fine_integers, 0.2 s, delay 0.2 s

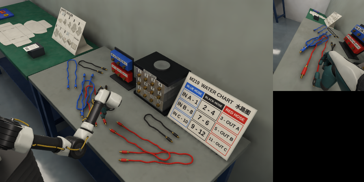R 538 -293 911, -14 19 -97, 78 63 1, 14, tips 17 26 107, 17 68 108, 6 44 74, -10 40 66, -22 39 59. Base. Camera -436 -872 2010, 73 27 -64, 35 -94 1
53799,-29263,91086,-12629,-26409,-1588,1438,1716,2638,10671,1749,6777,10787,631,4375,7447,-985,4045,6602,-2160,3893,5947,0,0,0

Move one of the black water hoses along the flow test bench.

54370,-29366,90717,-12611,-26364,-1570,1460,1779,2673,10609,1737,6747,10715,556,4381,7411,-989,4060,6604,-2142,3893,5949,6257,-778,-12
